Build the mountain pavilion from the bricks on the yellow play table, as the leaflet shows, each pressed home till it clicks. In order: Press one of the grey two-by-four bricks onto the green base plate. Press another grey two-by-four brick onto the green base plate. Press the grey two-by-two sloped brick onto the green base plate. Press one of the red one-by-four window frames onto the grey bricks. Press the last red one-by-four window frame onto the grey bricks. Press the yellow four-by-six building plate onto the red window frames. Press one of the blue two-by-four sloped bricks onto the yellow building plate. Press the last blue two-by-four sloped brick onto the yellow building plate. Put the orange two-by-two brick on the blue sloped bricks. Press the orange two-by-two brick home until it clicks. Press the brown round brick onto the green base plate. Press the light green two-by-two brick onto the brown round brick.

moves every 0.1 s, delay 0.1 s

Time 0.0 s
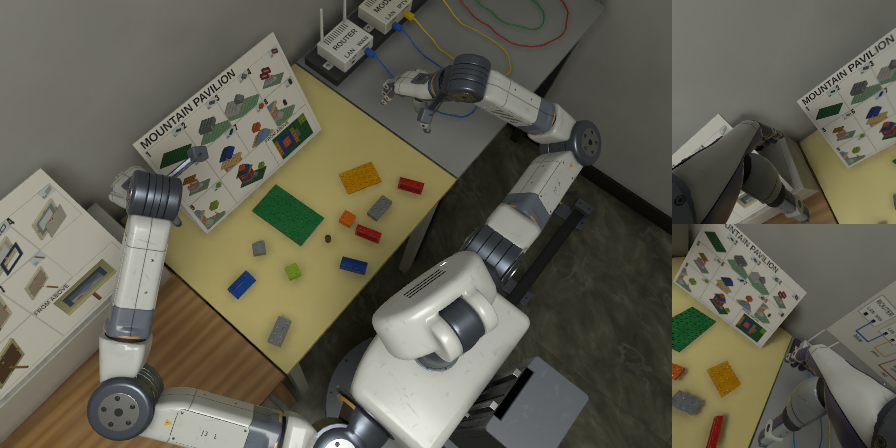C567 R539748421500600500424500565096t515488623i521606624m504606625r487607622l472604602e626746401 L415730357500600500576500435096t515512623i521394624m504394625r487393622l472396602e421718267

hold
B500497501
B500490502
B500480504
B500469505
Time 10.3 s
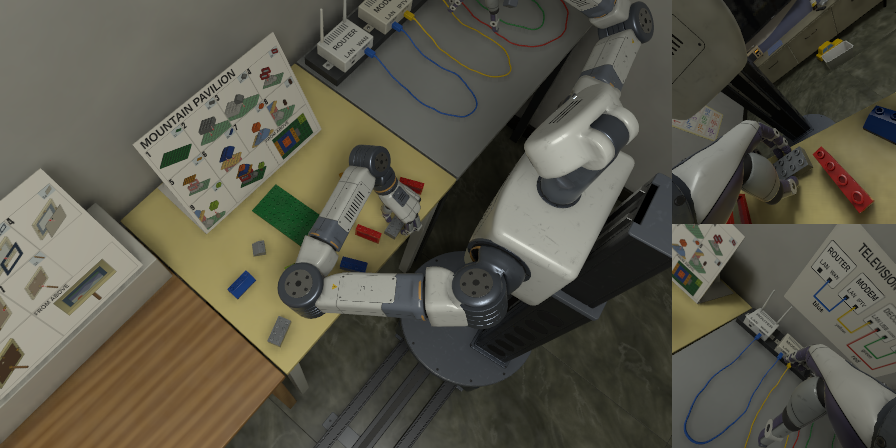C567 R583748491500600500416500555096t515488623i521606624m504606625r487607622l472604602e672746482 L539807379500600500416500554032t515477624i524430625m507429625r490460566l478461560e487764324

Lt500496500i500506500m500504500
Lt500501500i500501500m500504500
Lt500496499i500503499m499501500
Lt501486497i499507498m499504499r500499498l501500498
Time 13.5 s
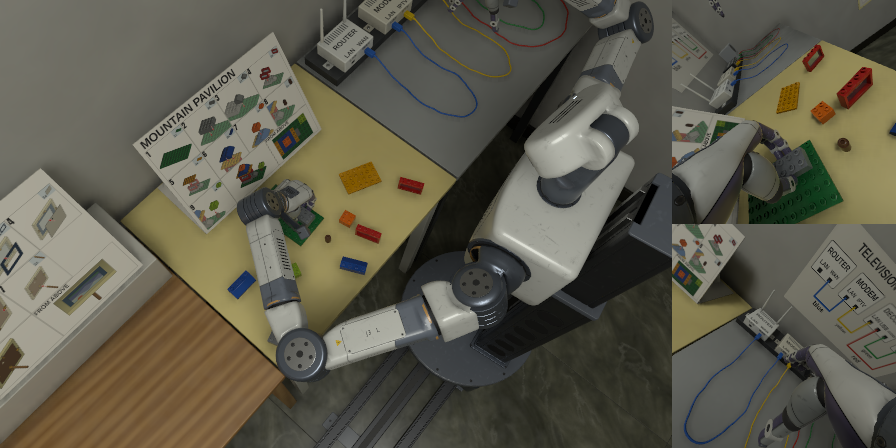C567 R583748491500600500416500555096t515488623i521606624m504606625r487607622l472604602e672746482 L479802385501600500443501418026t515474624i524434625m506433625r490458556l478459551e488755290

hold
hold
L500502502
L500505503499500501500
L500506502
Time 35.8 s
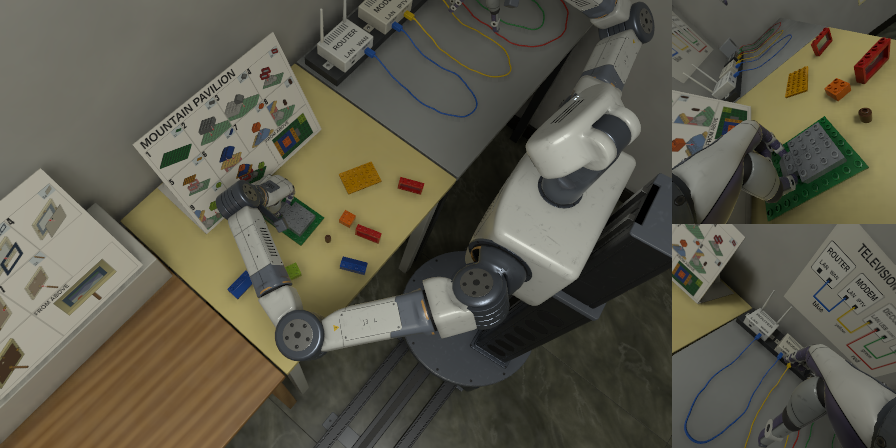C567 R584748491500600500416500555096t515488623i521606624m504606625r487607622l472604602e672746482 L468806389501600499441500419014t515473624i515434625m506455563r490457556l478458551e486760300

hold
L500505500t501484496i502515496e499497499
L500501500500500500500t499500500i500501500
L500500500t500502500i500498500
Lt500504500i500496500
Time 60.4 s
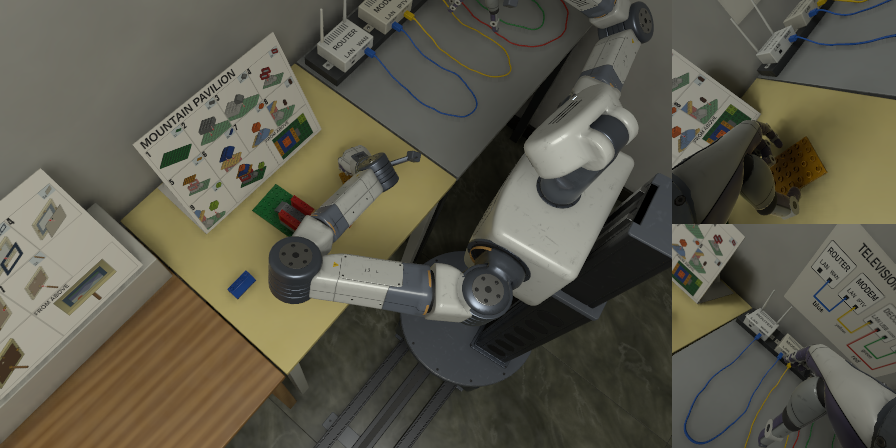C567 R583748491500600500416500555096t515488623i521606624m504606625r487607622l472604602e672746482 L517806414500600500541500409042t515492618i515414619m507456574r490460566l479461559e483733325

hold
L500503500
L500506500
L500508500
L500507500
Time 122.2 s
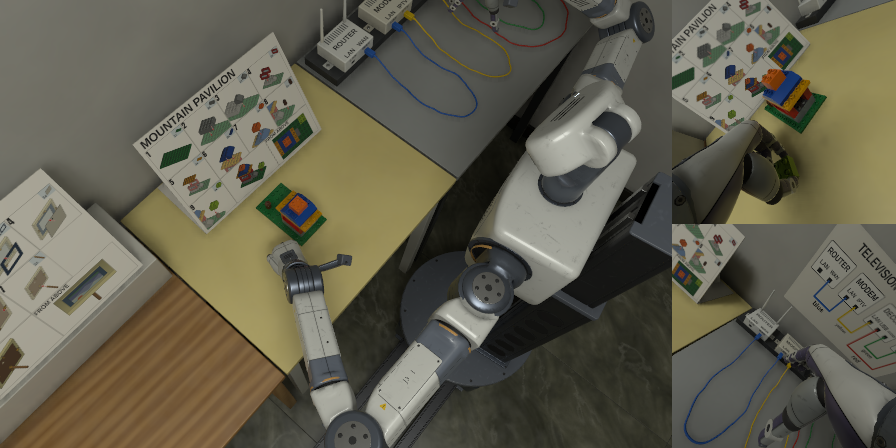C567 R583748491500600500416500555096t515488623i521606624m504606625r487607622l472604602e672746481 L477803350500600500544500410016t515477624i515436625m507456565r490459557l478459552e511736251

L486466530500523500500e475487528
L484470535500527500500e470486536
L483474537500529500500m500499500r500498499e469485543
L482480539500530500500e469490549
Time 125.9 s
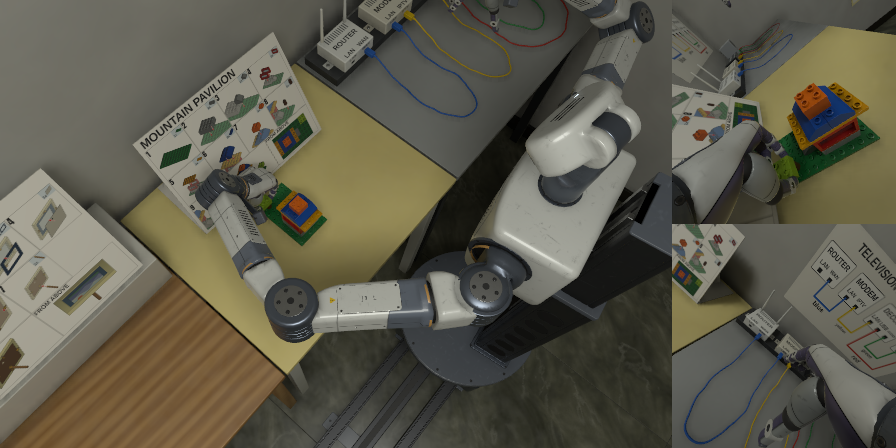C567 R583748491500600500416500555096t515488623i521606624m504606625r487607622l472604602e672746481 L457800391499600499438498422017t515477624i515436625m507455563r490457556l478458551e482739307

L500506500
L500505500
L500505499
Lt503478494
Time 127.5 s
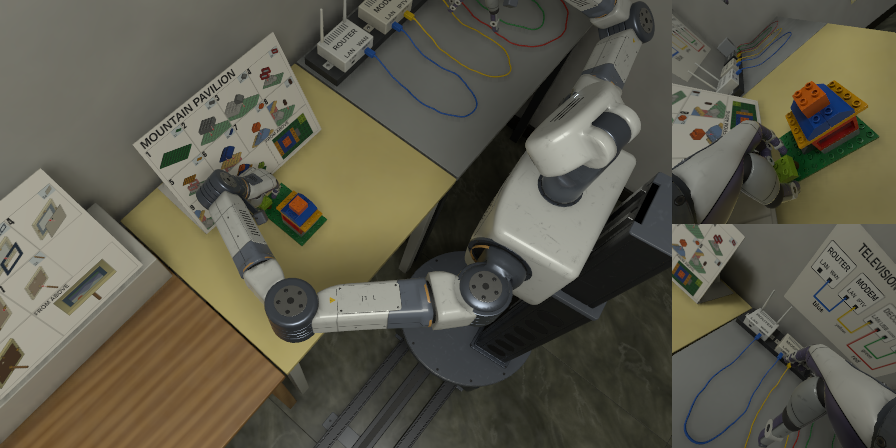C567 R583748491500600500416500555096t515488623i521606624m504606625r487607622l472604602e672746481 L457801391498600498438497422028t515483624i516425626m507456568r490460559l478460554e482739308

L500485500500499500500m500501505l501501504
L500471496500495500500m500500502r500500504l501501504e500485489
L499459490500490500500m500500501e502477481
L498454480500482500500m500500501
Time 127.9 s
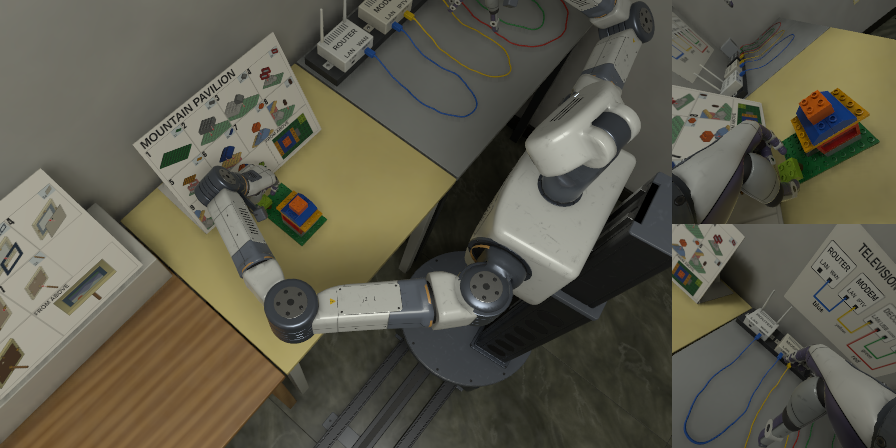C567 R583748491500600500416500555096t515488623i521606624m504606625r487607622l472604602e672746481 L457797391498600498439497421026t515481624i515425626m506457573r490460565l478461558e482736306

L498456473501474499500
L497459468501470499500
L496464466501468500500
L497470466501467500500e520487453
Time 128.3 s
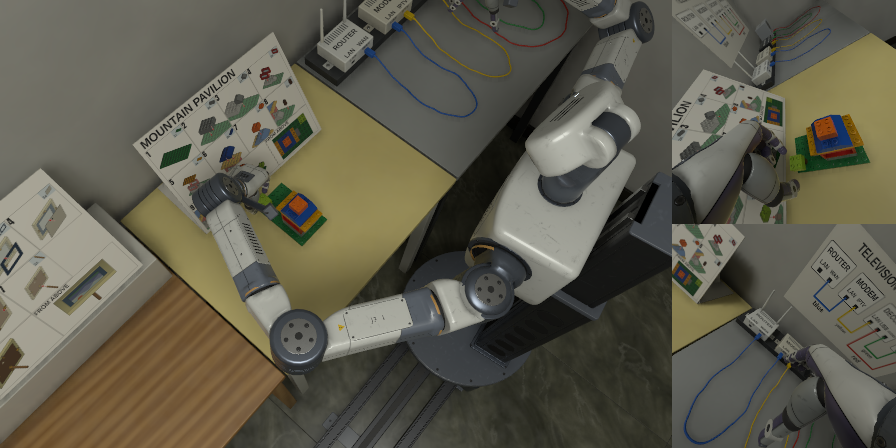C567 R583748491500600500416500555096t515488623i521606624m504606625r487607622l472604602e672746481 L457776380499600498470498405026t515481624i515426626m506457574r490460566l479461559e487727288

L497473467501466499500e521489458
L497476467501467499500
L497480468500469500500
L497486473500473500500
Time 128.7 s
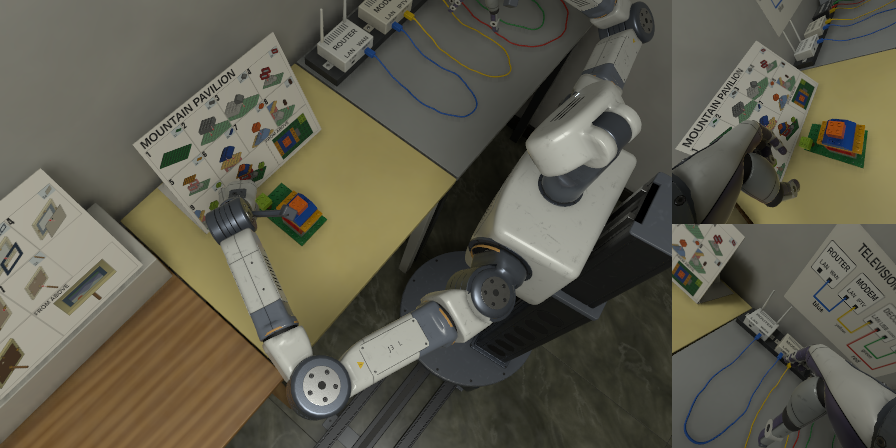C567 R583748491500600500416500555096t515488623i521606624m504606625r487607622l472604602e672746481 L455764366500600500518500402026t515481624i515426626m506457574r490460566l479461559e496723270

L498492478500478500500
L498498484500484500500
L499502490500490500500
hold
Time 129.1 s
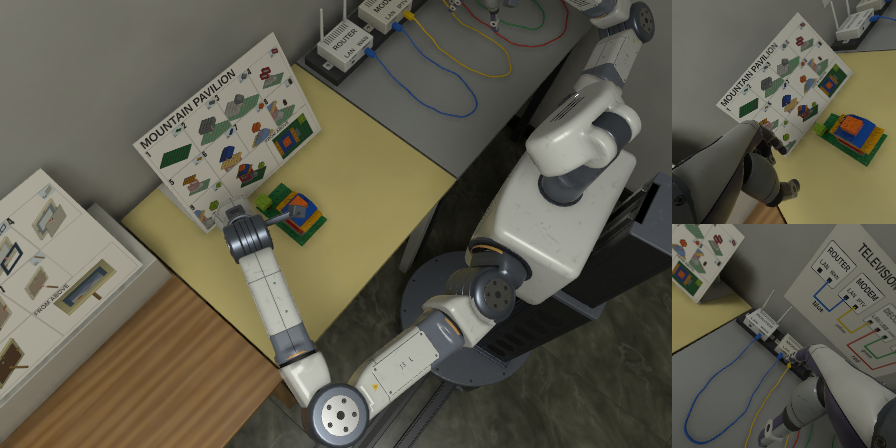C567 R583748491500600500416500555096t515488623i521606624m504606625r487607622l472604602e672746481 L455760356500600500549500413026t515481624i515426626m506457574r490460566l479461559e502725262

L500502499500499500500
hold
hold
hold
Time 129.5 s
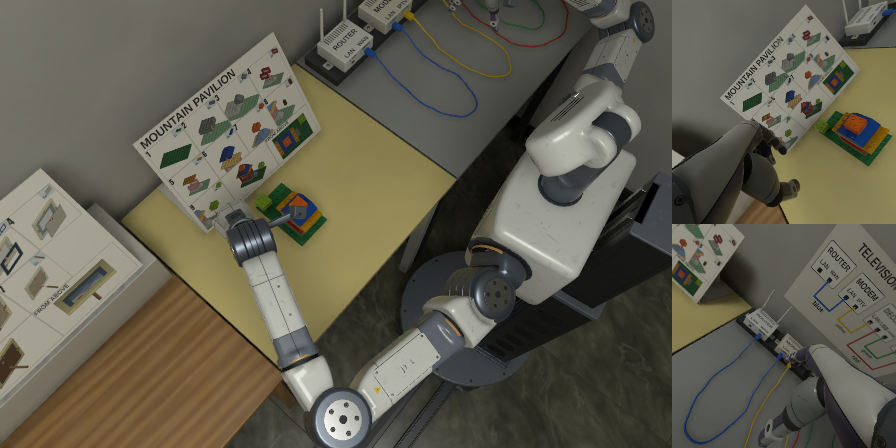C567 R583748491500600500416500555096t515488623i521606624m504606625r487607622l472604602e672746481 L455761355500600500553500415026t515481624i515426626m506457574r490460566l479461559e502725261

hold
hold
hold
hold
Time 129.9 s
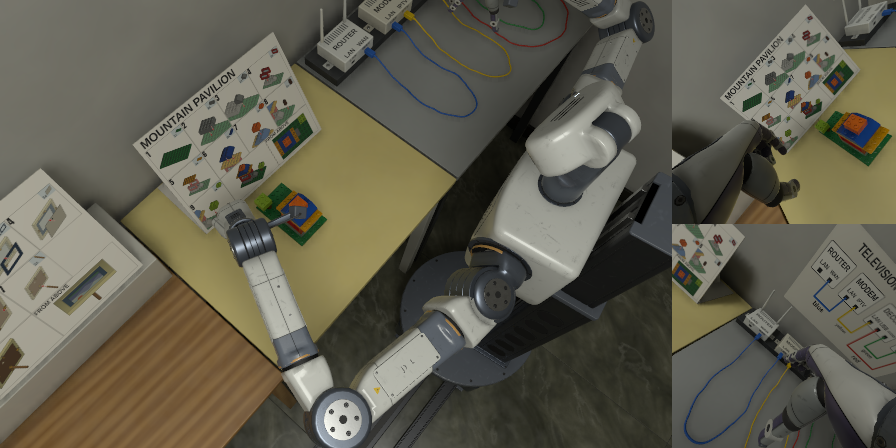C567 R583748491500600500416500555096t515488623i521606624m504606625r487607622l472604602e672746481 L455761355500600500553500415026t515481624i515426626m506457574r490460566l479461559e502725261

hold
hold
hold
hold
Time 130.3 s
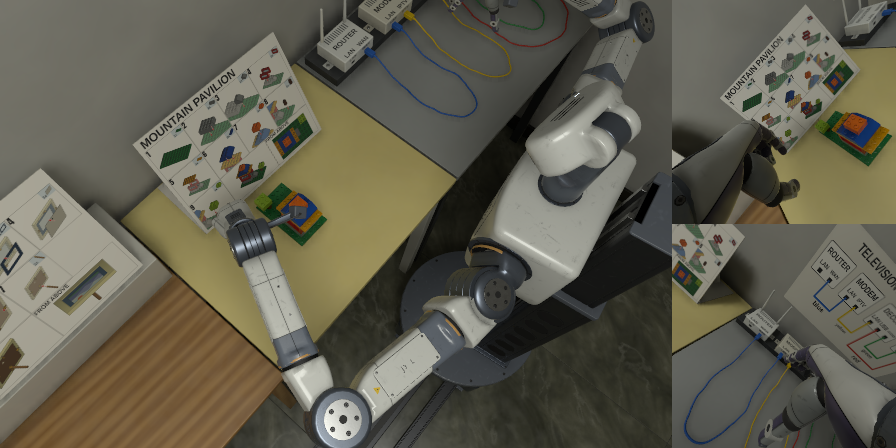C567 R583748491500600500416500555096t515488623i521606624m504606625r487607622l472604602e672746481 L455761355500600500553500415026t515481624i515426626m506457574r490460566l479461559e502725261

done
